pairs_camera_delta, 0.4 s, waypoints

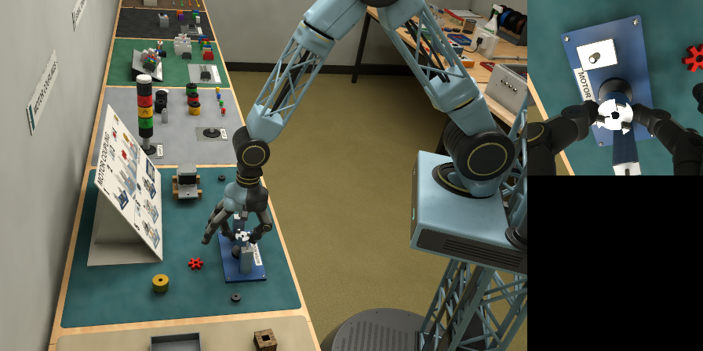R -57 162 1302, -9 83 54, -99 -12 1, 33, tips 0 -29 175, 30 95 176, 0 27 178, -30 95 176. Camera 930, 10 -83 -55

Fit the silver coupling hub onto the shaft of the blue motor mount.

position x=-1 y=+8 z=+5 rotation rx=+0.0 ry=-0.2 rz=-0.1 grip=-15 thumb thumb_x=+0 thumb_y=+14 thumb_z=-4 index index_x=+0 index_y=+0 index_z=+0 middle middle_x=+0 middle_y=-20 middle_z=-7 ring ring_x=+0 ring_y=+0 ring_z=+0
